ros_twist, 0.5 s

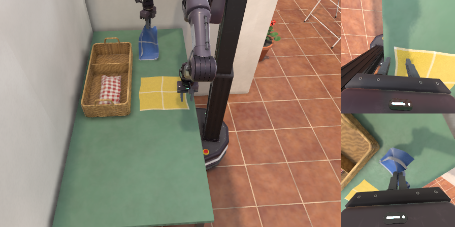R 372 -260 197, 5 1 -100, -47 -88 -3, 3. L 89 227 59, 0 0 -100, 99 14 0, 43. Base. Camera 79 1256 1149, 6 -64 -76, -100 -10 0

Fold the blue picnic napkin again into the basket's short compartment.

right_twist: {linear: {x: 0.066, y: 0.073, z: 0.161}, angular: {x: 0.07, y: -0.03, z: -0.91}}
right_gripper: {position: 0.000}
left_twist: {linear: {x: 0.001, y: 0.000, z: 0.000}, angular: {x: 0.00, y: 0.00, z: 0.00}}
left_gripper: {position: 0.043}
cmd_vel: {linear: {x: 0.000, y: 0.000}, angular: {z: 0.000}}
